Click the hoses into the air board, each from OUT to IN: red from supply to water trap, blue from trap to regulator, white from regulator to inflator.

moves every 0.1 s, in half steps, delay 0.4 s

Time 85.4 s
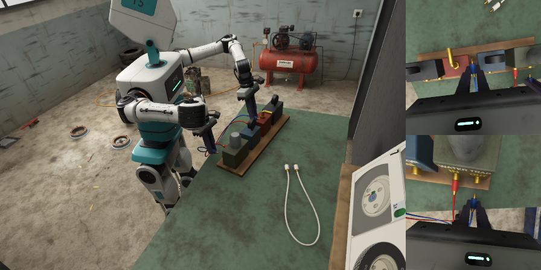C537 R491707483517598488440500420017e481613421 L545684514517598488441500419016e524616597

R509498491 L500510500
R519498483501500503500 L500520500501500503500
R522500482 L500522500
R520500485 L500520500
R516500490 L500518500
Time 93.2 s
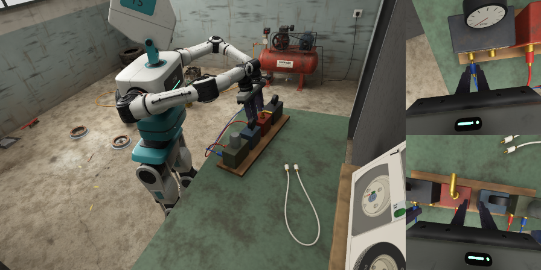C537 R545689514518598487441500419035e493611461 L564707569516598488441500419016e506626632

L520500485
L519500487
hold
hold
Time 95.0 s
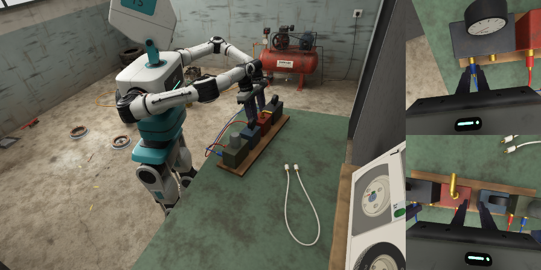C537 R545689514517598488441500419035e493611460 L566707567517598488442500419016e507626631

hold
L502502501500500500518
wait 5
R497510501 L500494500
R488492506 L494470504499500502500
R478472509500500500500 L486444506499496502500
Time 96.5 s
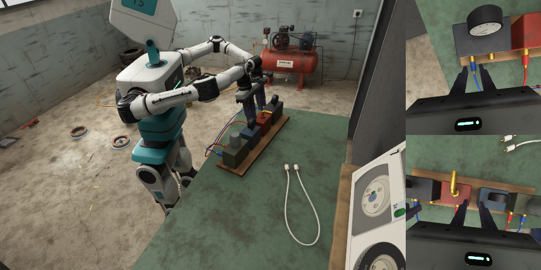C537 R542685516518598487441500419035e492607459 L564699568517598488444500417034e505624633

R482448454 L482472473501464503500
R486450451501500503500 L483478470501464503500
R488452447501502503500 L484482468499464502500
R485458444 L484484468499464502500e520484472
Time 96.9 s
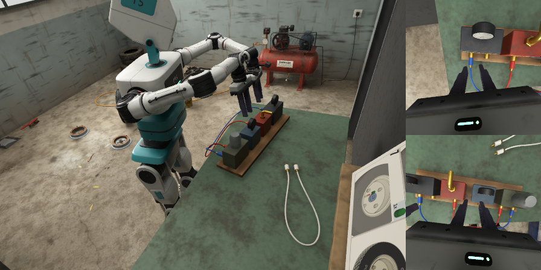C537 R536672510518598488441501419035e489599450 L560687565519598493466500406034e506620632

R486466438501500503500 L483484470499464502500e518478471
R484478432 L483486470499466502500e519484469
R483488430501500503500 L483486470501466503500
R483498430501500503500 L483486470501464503500
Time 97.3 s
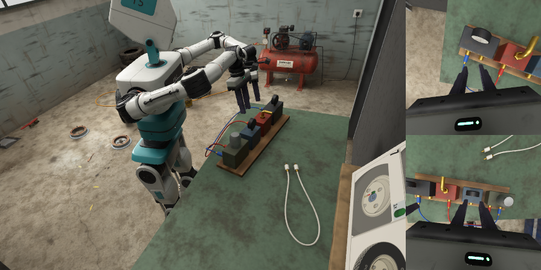C537 R533661499517598489441501420035e484595439 L557682559519598498494500400034e510617626

R483508430500500504500 L484484468499464502500
R484518432 L482484467499464502500
R485524435501500503500 L483484465499464502500
R484530437 L482482465499464502500
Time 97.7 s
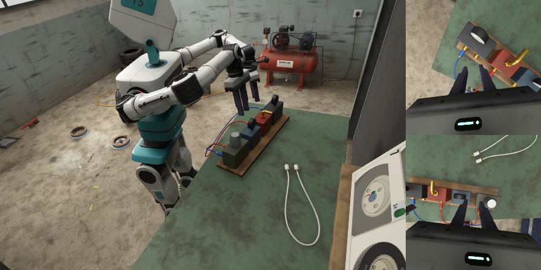C537 R529657484515598490441501419035e477594426 L553679552517599504520500402034e515614619

R485532439 L480482464499466502500
R488532447 L481482462497468501500
R489530455501500503500 L481482462498468499500
R490526460 L482482465500474500500
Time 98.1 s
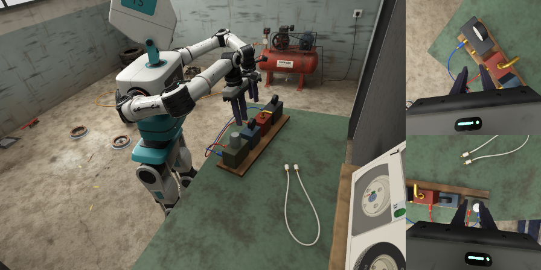C537 R526661469514599491441501419035e470599414 L549675545514599507547500412034e518611611

R493520468 L483486470499480502500
R497510483 L491492482
hold
L500500500500500500500
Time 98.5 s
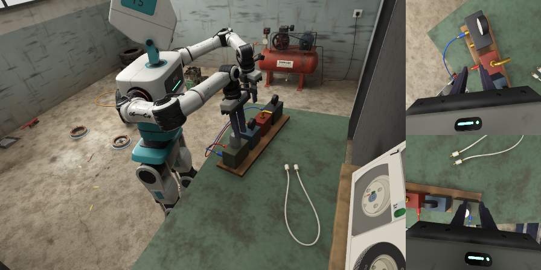C537 R523668458512599492441501419035e465603406 L545671537512599510567499426034e521608602

hold
hold
B500500499
B500500493
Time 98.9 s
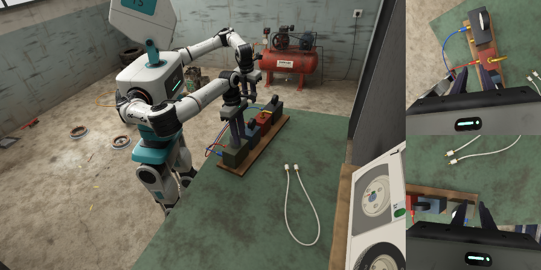C537 R522670454512599491441500419035e463604405 L543670533510599510572500430034e522608600

B500500483
L500500500 B500500471
R499500497 L501500498 B500500460
B500500450
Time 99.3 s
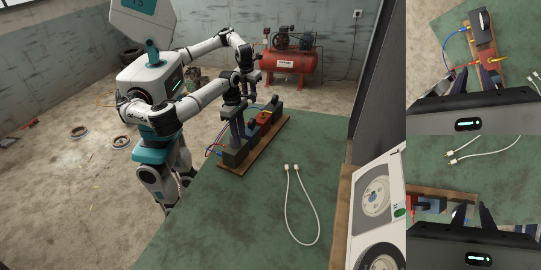C537 R522669454512599491441500419035e462604404 L543670533510599510572500430034e522608599

R498500499 L499500497 B500500442
R498500499 B500500435
R498500499 B500500429
B500500425
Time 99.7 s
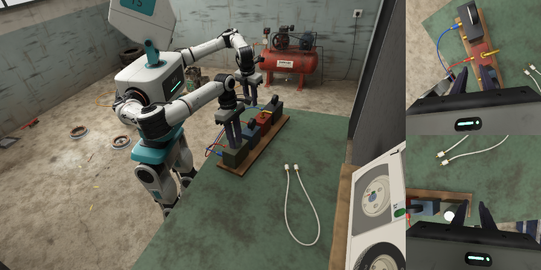C537 R515669444511599490433500426035e448604400 L544670521511599509564500423034e530608587

R498500499 B500500423
R498500499500502500500 B500500423
B500500425
L500500500 B500500428
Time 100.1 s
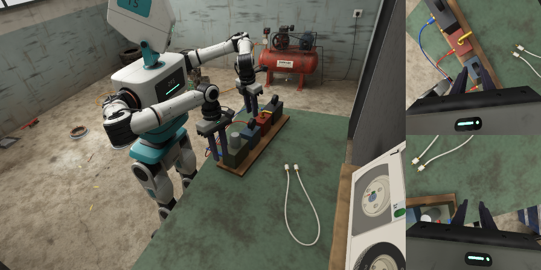C537 R496669427509599488419500441035e421604397 L540670496513599507547500412034e541608562

B500500433
B500500440
R502500501 B500500448
B500500458
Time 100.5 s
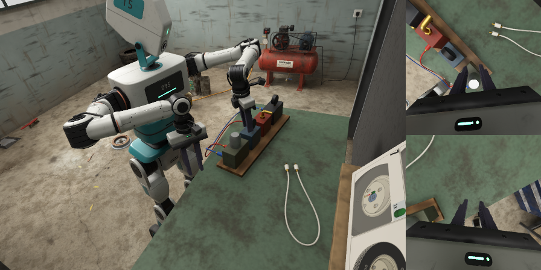C537 R471669412506599486407501462035e391604401 L530670469514599504525500403034e546608533

B500500468
R502500501 L502500501 B500500479
B500500490
R502500501500498500500 L503500504
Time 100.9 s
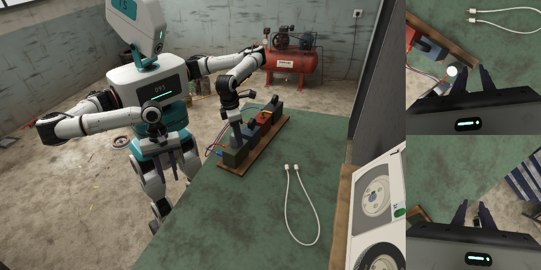C537 R450669405504599485402501479035e372604407 L518670450515599501508500400034e546608513

hold
L500500500
hold
hold
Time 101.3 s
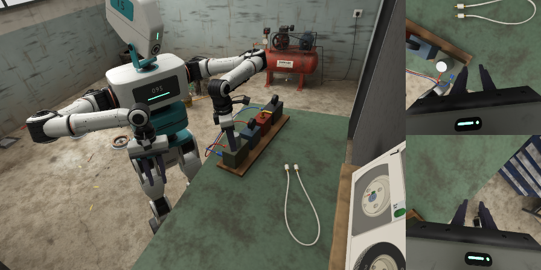C537 R444669403503599485401501484035e367604409 L514670445515599500503500400034e546608508

hold
R490500497500498500500 L522508504500490500500
R480500495502496501500 L543518507500480500500
R475500492502494501500 L555524511501472498500
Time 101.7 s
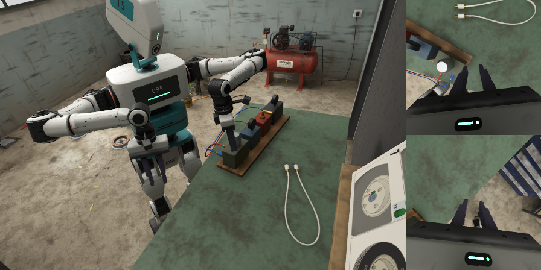C537 R444669404503599485401501483035e367604409 L515670446515599500503500400034e546608508

R473500491502492501500 L559524511501466498500
R468500489502490501500 L557524510501464498500
R463500489502490501500 L553522510501464498500
R460502490504488502500 L550520511501466498500
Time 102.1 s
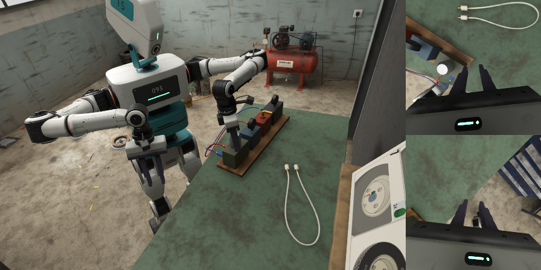C537 R442669403503599486402501481035e364605409 L521672447515599502513500401034e548610511

R461502488504486502500 L548520510501466498500
R461500488504486502500 L548520507499464497500
R461500488504486502500 L548518507499464497500
R460500490502486501500 L545518508501464498500
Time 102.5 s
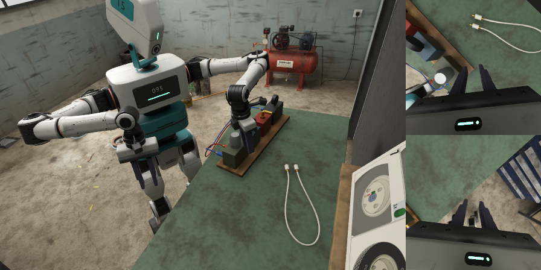C537 R434669401504599488403500474035e355607410 L533677449515599507539500408034e550613515

R462500491502486501500 L544518510501464498500
R463500489504484502500 L544518510501466498500
R463500489503484504500 L545518508501466498500
R461500488503486504500 L545520508501464498500
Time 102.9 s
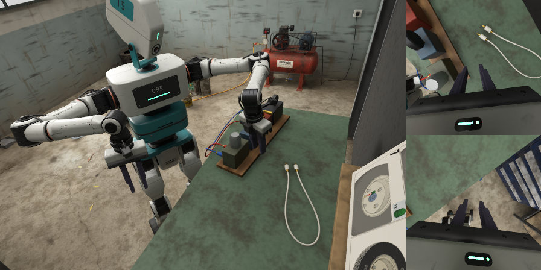C537 R426670398504599491407500464035e347609413 L543681451513599511563500422034e551615517

R461500488504486502500 L545520508501464498500
R461500488504488502500 L547520509501464498500
R463500489502488501500 L549522508503466499500
R465500490501490503500 L551528509503466499500
